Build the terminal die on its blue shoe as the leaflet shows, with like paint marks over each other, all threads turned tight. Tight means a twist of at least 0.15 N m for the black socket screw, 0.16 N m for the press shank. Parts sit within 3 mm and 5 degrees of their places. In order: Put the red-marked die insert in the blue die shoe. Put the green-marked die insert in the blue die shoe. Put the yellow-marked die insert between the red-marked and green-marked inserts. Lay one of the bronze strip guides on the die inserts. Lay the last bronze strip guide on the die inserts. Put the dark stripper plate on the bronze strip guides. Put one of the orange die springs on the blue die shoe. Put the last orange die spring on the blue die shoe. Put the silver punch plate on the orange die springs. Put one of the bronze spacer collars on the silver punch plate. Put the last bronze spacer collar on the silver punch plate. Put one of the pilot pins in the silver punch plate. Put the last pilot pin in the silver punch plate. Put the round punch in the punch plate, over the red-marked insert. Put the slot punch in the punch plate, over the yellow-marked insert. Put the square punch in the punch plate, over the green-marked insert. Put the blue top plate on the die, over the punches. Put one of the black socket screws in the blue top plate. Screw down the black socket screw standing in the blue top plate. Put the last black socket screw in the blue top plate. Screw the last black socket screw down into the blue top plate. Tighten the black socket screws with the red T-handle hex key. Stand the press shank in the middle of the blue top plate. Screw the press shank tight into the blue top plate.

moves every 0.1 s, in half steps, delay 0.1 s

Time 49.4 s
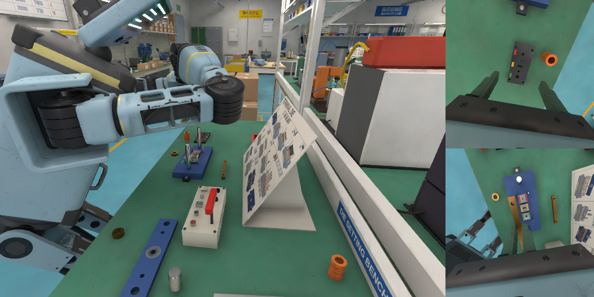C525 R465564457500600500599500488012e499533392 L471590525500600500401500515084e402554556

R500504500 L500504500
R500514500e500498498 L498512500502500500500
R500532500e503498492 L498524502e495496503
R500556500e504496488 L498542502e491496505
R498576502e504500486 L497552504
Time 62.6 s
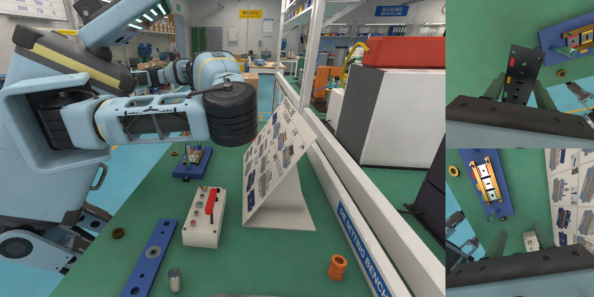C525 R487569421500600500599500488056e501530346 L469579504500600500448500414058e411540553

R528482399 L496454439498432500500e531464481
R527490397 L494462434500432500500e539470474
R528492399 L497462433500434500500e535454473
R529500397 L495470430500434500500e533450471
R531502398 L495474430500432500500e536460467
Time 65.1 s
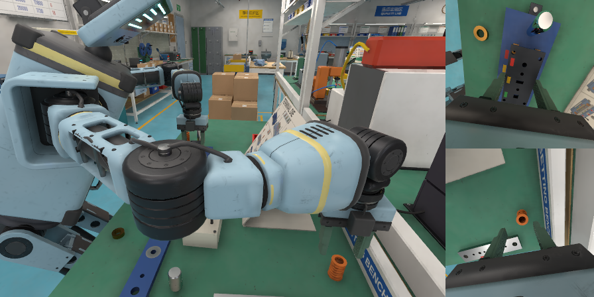C525 R557596332499600500599501488056e483541310 L468596457500600500599500488058e438534528

R506506503
R502502502
hold
hold
L500504500
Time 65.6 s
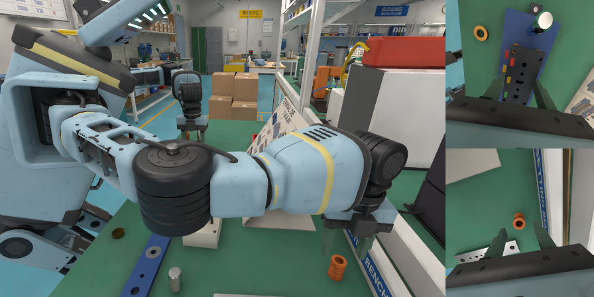C525 R558597332500600500599500488056e484541311 L468596457500600500599500488058e438534528

L500510500
L500514500
L500512500
L500514500
L500514500
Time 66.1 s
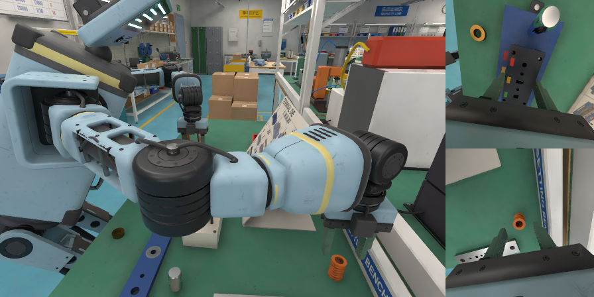C525 R558597332500600500599500488056e484541311 L468600457500600500599500488058e439536528

L500512500
L500508500
hold
L500498500
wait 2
R498510500 L500498500500500498500
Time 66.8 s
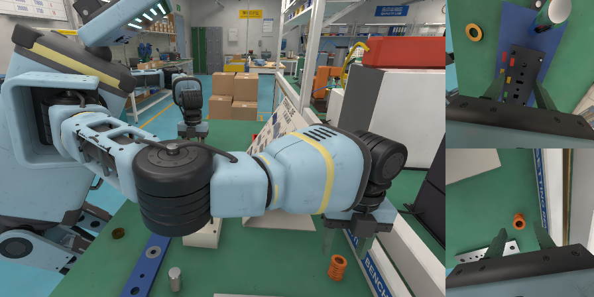C525 R558597332500600500599500488056e484541311 L469603457500600500599500488058e439538528

R498522502
R498532502
R500534502500498498500
R500526500
R500516498
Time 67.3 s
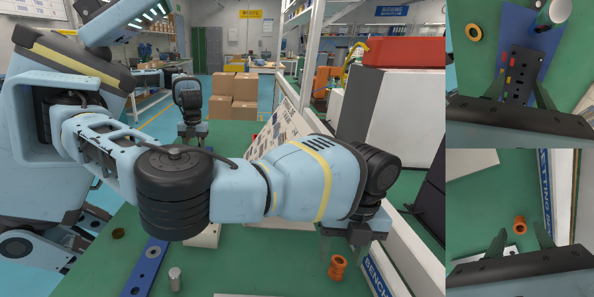C525 R557604332500600500599500489056e483544311 L469603457500600500599500488058e439538528

R500506500
hold
R500500500
R500500500500500500462 L500502500500500500510
L500502500500500500507
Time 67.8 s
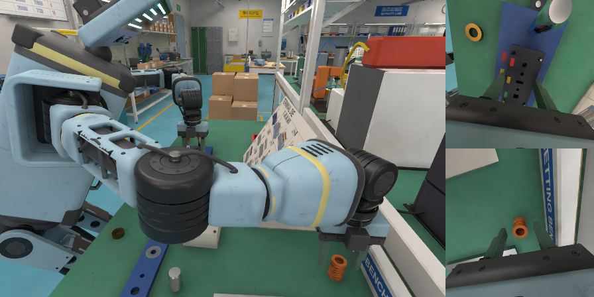C525 R557605332500600500599500489056e483544311 L469603457500600500599500488058e439538528

hold
L500500500
hold
hold
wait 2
R500488500 L500488500
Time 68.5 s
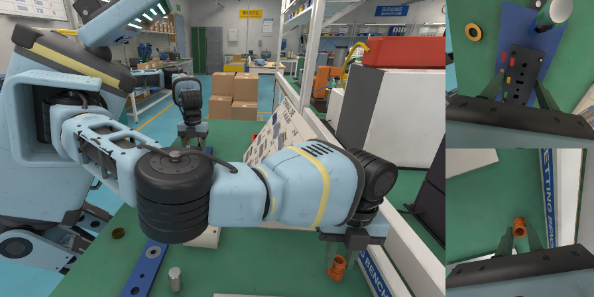C525 R557605332500600500599500489027e483544311 L469603457500600500599500488065e439538528

R496472497500500502500 L498474502
R483448493 L484468510
R465432492 L469468519500500500490
R441426490 L447468538
R422430494 L430470556e445476562
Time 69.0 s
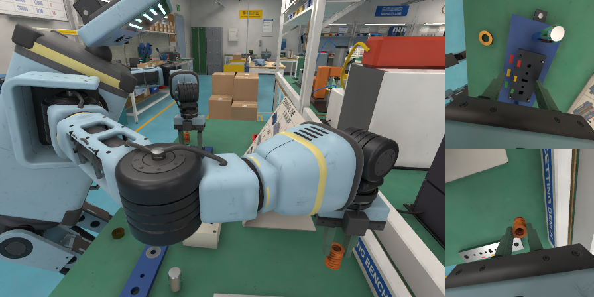C525 R550591331500600500599500489027e478540305 L462595461500600500599500488055e434534534

R410440504 L431476574e430478570
R406446519 L441482588
R407454538 L462490599
R413460553 L485494607
R416468568 L500502611
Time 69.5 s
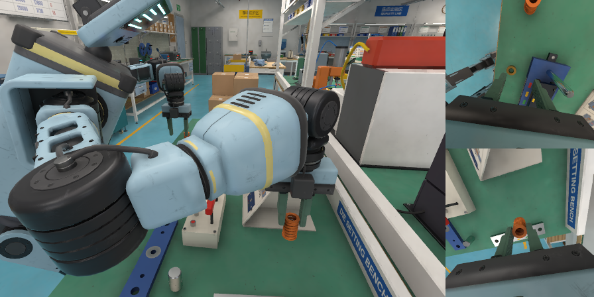C525 R526577338501600499599499489027e464537294 L450591485500600500599499489055e411531553

R425472577502502502500 L509508609
R432476584 L510510603e428504529
R437478591 L507514594e436500522
R440480594 L504516578502500500500e453510515
R442482596e545492538 L503518559e468510511
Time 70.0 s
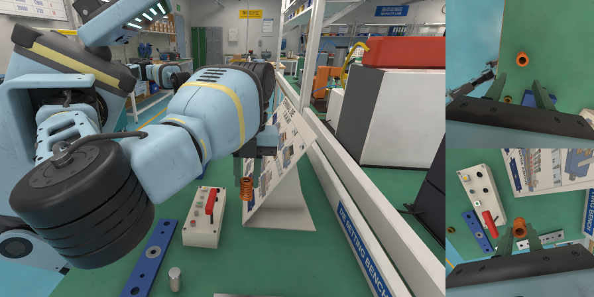C525 R508570360501600500599499488027e469536297 L451594512500600500599500488055e392534561

R444486596e556490545 L500518536
R446482597e560484554 L501510520
R446488597e564486567 L499510508
R448488599e565482575
R448488599502500502500
